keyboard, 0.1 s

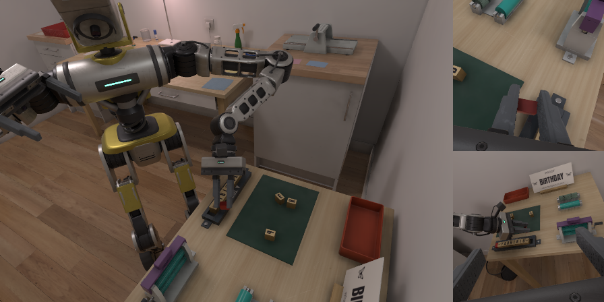R -365 244 448, 86 46 -21, -32 15 -94, 110. L -53 534 433, -7 69 -72, -97 11 20, 23. Base. Camera 605, -5 64 77, 100 8 0

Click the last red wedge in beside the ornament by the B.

L> a11 f4 w2 e4 x23
